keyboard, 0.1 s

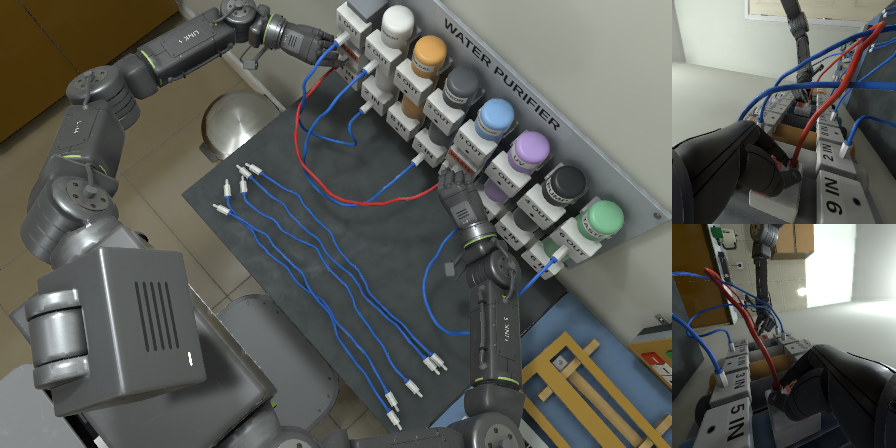R 212 1056 371, 10 54 83, -63 -61 48, 1, tips 17 31 103, 14 51 106, 6 38 53, -9 36 47, -18 35 43. L 4 1053 605, 80 60 10, -51 57 65, 2, tips 17 -28 105, 14 -49 106, 6 -38 53, -8 -36 47, -18 -35 42. Base. Camera 1286, 0 97 26, 100 0 0

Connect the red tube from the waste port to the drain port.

R> a1 r1 s1 x1 L> a2 r1 s2 q1 j1 x2
